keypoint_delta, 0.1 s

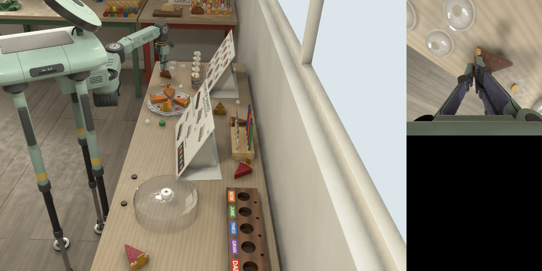R -235 985 2189, 0 100 0, 64 0 -77, 2. Base. Camera 1045, 1 57 82, 100 -2 0

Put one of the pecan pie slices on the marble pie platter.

R500495500502501496496501503 B500500500
